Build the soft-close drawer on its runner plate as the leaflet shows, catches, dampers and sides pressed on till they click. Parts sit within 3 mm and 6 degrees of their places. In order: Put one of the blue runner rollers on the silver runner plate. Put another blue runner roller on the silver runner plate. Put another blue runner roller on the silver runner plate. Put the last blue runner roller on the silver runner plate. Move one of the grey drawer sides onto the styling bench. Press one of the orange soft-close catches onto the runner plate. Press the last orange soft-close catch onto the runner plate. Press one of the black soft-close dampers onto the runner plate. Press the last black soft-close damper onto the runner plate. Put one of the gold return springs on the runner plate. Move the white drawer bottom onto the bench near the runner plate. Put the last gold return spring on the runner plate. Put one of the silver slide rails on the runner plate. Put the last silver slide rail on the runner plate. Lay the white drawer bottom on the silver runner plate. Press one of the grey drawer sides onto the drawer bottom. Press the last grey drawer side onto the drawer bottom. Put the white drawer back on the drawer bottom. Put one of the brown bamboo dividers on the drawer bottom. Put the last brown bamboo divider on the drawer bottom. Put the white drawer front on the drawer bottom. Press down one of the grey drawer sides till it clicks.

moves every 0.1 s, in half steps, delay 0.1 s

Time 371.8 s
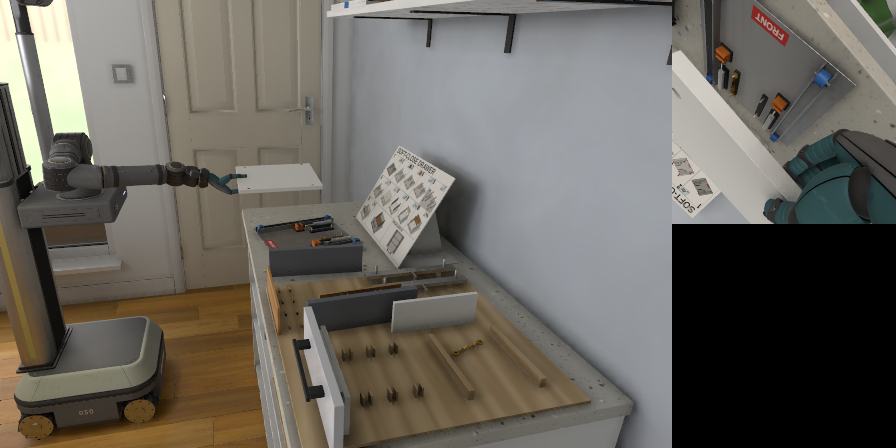C522 R425610625588458522541591511009t513539602i517561604m503562605e302598580

R495508513
R489520525500496498500
R481536542498494498500
R474546555498490498500
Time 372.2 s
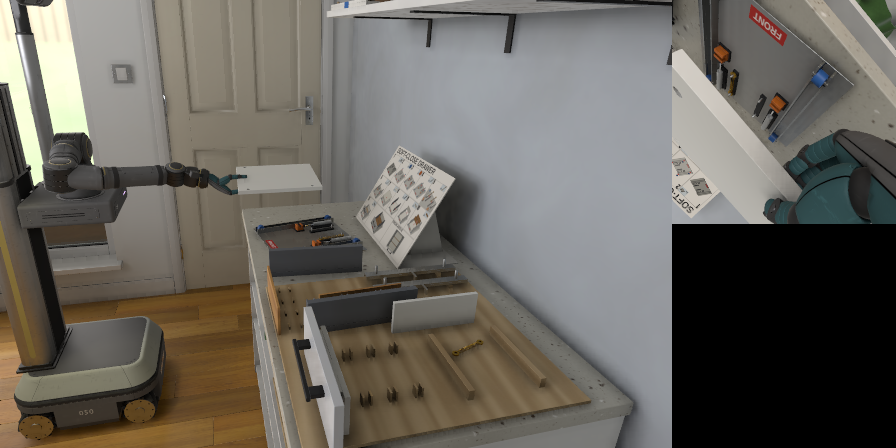C522 R424611626588458523541591511009t513539602i517561604m504562605e302599580

R471554562498488500500
R469556564496488500500
R469558566496486500500
R469558568496484500500
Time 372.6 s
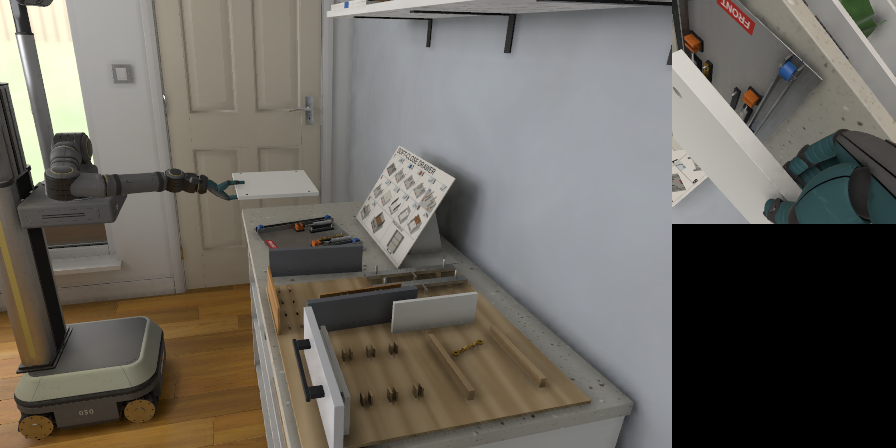C522 R420619635587460528539592511009t513539602i517561604m504562605e302605581

R469558568496484500500
R469558566496486500500
R471554564496488500500
R472550559498490500500e507526511
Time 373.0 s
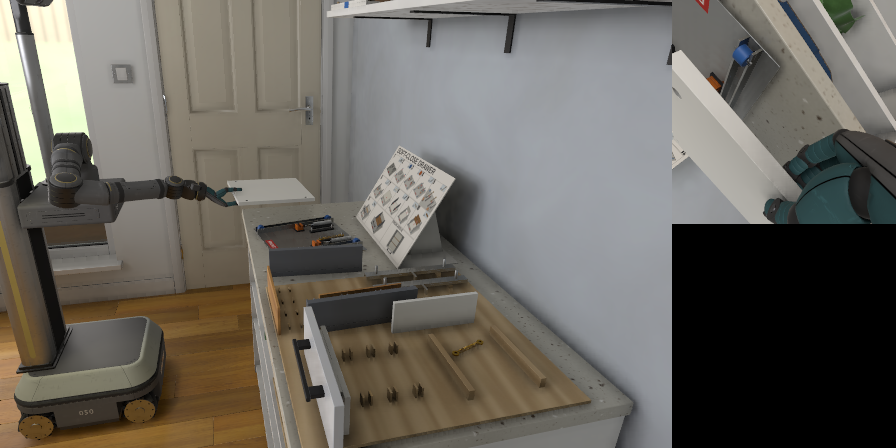C522 R415629645585462536536593512009t513539602i517561604m503562605e302611582

R478542551498492500500e509516509
R480534540500494498500
R489520525500496498500
hold
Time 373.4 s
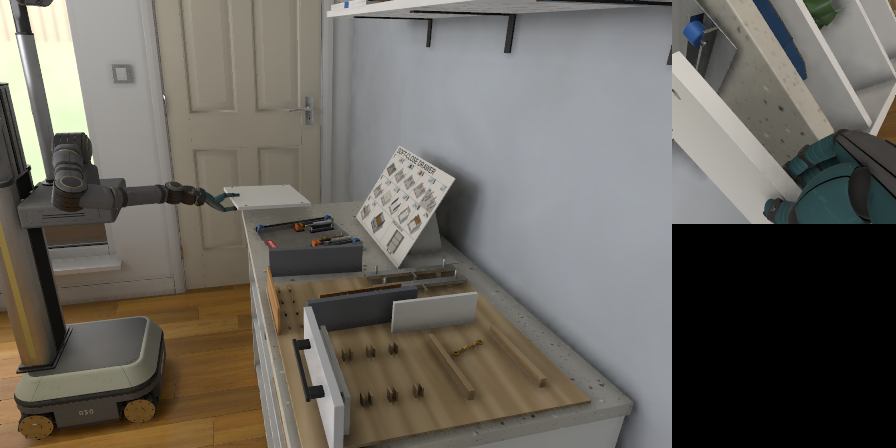C522 R411636654584464541534593512009t513539602i517561604m503562605e304614584

R497502506
hold
hold
hold
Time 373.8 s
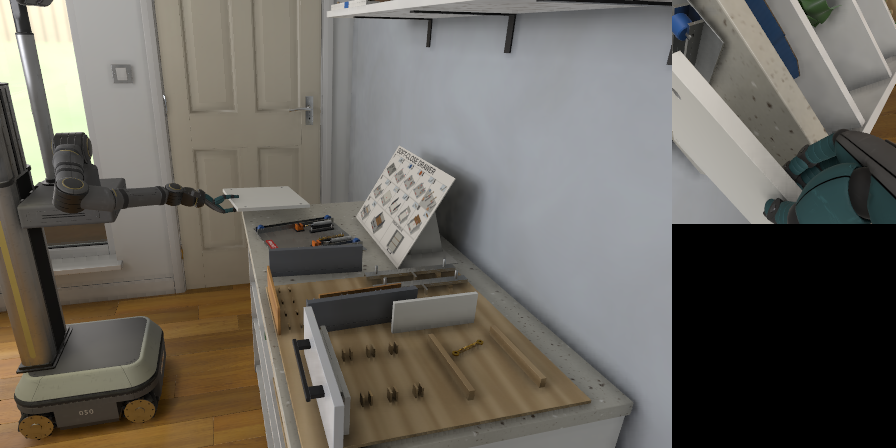C522 R410638655584465542534593512009t513539602i517561604m503562605e304615584

R500504502504502500500
R500512504e508498503
R500518504502502502500e512492503
R502520504500502502500e514488502
R502518502498500504500e510494503
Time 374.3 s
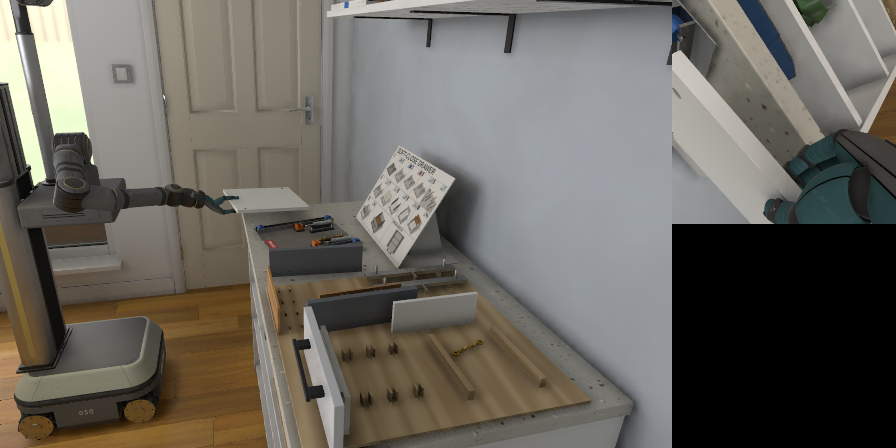C522 R410640656585465541532594512009t513539602i517561604m504562605e305614584

R504518500498500504500e508498503
R502516500e504504504
R502514500e502506504
R500512502500500500500e498514504
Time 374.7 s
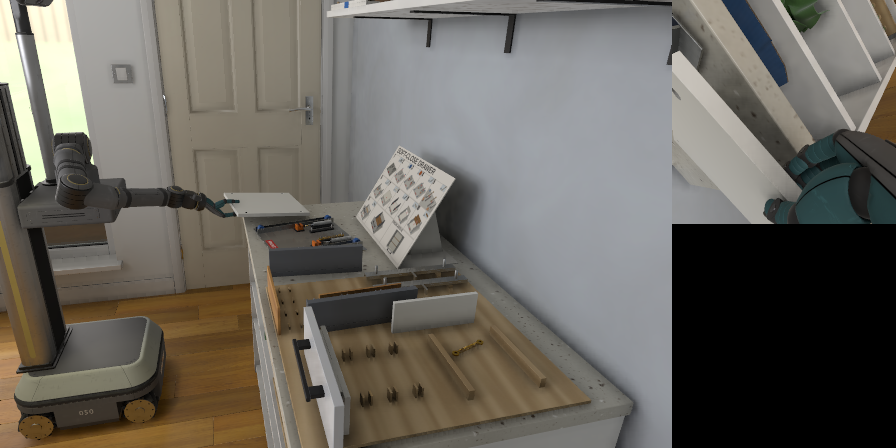C522 R411643656586469541529595511009t513539602i517561604m504562605e307612585

R500510502e496516504
R500510500t503524484i501487497m500491498e494520505
R502508500e494516503
Re494516503
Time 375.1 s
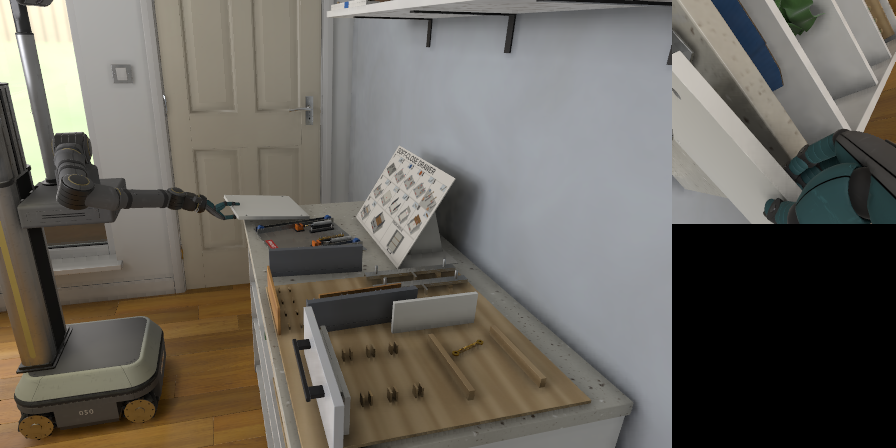C522 R411645656586470541528595510009t513539602i517561604m503562605e307612585

hold
hold
hold
R496500498501502506500t502519489i499490498m500493499
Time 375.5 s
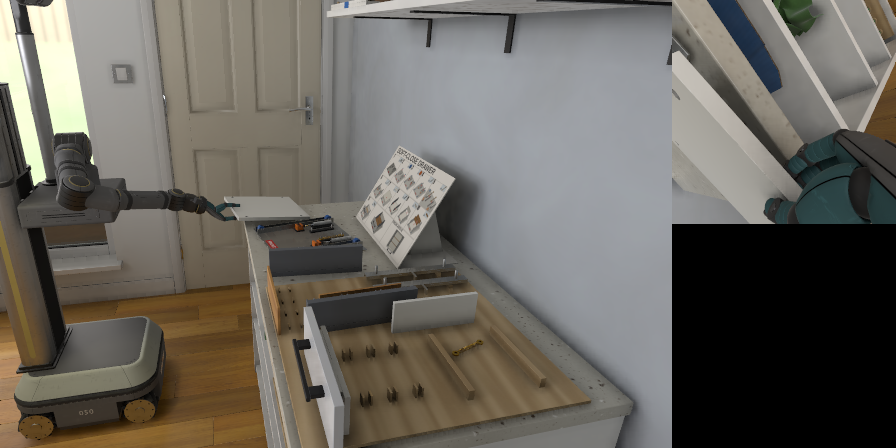C522 R411646656586470541528595510009t513540602i518561604m504562605e307613585

R494504499500504514500t500507497i500497500m500498500
R494506499498504518500t500499500i500501500m500501500
R498506500494504521500t500498500
R500506500493502523500t500498500i500501500m500502500
